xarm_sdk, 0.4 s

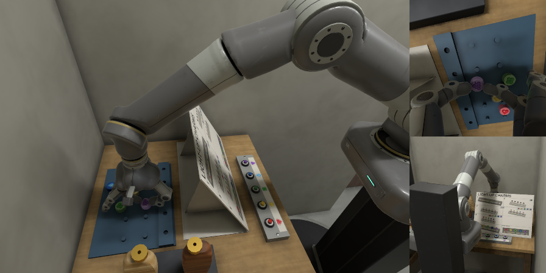R 735 81 873, 0 0 -100, 100 -3 0, 22, tips 0 -24 158, 30 107 170, 0 20 161, -30 105 171. Base. Camera 559 451 1451, 2 -77 -64, -100 -6 4
arm.set_servo_cartesian([734.8, 80.8, 873.1, -180.0, 0.0, 88.4])
arm.set_gripper_position(120)
arm.move_thumb(0.0, -24.4, 158.1)
arm.move_index(30.3, 107.4, 170.1)
arm.move_middle(0.0, 20.4, 160.6)
arm.move_ring(-30.3, 104.9, 171.5)
base.move(0.0, 0.0, 0.0)

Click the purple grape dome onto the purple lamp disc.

arm.set_servo_cartesian([734.8, 80.0, 880.8, -180.0, 0.0, 87.4])
arm.set_gripper_position(39)
arm.move_thumb(0.0, -16.4, 154.1)
arm.move_index(30.3, 96.8, 174.9)
arm.move_middle(0.0, 7.4, 154.6)
arm.move_ring(-30.3, 95.9, 175.4)
base.move(-0.2, 0.0, 0.0)
